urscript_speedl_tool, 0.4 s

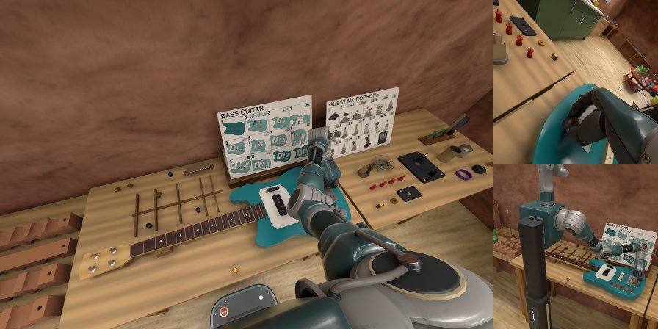R 348 695 433, 0 100 0, 56 0 -83, 20, tips 22 29 124, 24 61 125, 7 66 125, -10 41 63, -22 39 57. Base. Head -17 53. Camera 770, 0 80 60, 100 0 0

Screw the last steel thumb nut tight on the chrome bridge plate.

speedl(in_tool([0.000, 0.000, 0.000, 0.00, 0.00, 0.00]), a=5)
rq_move(177)
set_thumb([-0.008, 0.002, -0.001])
set_index([0.000, 0.003, 0.000])
set_middle([0.000, 0.000, 0.000])
set_ring([0.000, 0.000, 0.006])
set_little([0.000, 0.000, 0.003])
set_base([0.000, 0.000, 0.000])
set_head([0.00, 0.00])
